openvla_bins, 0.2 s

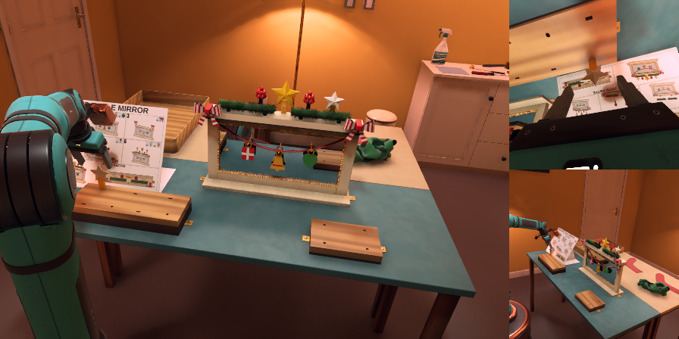R -483 -21 1142, 1 62 79, -99 -13 11, 80. Base. Camera 739, 5 -87 -50

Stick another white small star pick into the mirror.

128 135 138 128 126 127 186 128 128 128
